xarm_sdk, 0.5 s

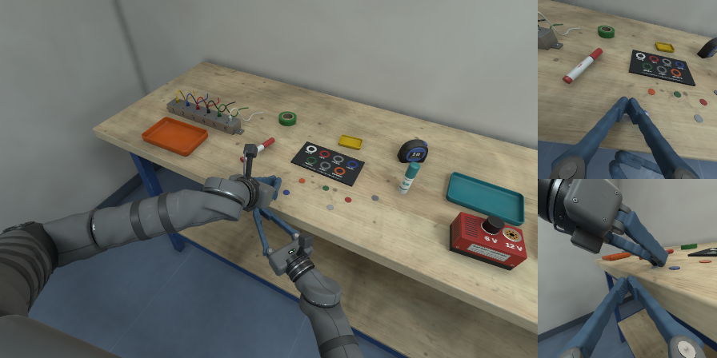R 514 190 -18, 62 78 10, 78 -62 0, 0. L 594 176 18, 80 -17 -57, -19 -98 3, 0. Camera 96 25 577, 66 22 -72, 32 -95 0
right.set_servo_cartesian([514.0, 189.9, -18.0, -0.7, -84.1, -127.9])
right.set_gripper_position(0)
left.set_servo_cartesian([594.4, 175.6, 18.1, 177.5, -55.0, -8.6])
left.set_gripper_position(0)

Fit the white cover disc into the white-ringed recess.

right.set_servo_cartesian([513.9, 190.0, -17.9, -0.7, -84.1, -127.9])
left.set_servo_cartesian([579.0, 179.6, 17.5, 177.5, -55.0, -8.7])
left.set_gripper_position(2)
